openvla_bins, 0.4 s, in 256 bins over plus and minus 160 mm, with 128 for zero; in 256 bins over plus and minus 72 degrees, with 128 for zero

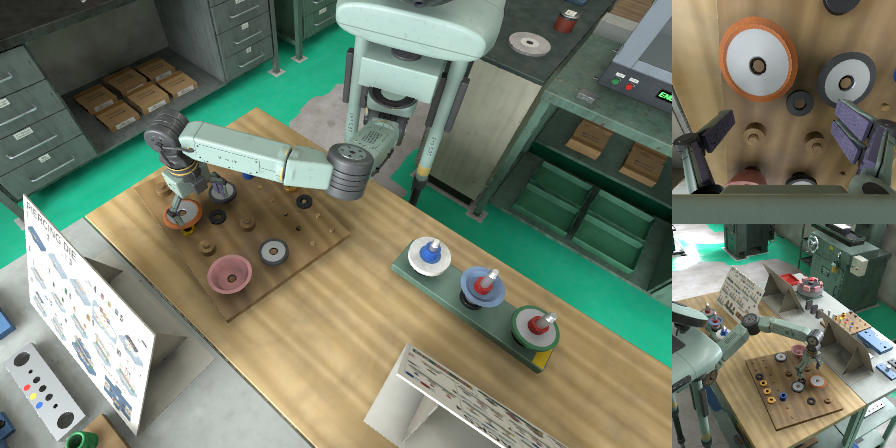R -340 -42 918, -4 56 83, 63 -62 46, 116. Base. Camera 835, 5 -57 -82

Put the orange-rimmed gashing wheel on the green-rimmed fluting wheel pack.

86 126 137 128 128 128 247 128 128 128
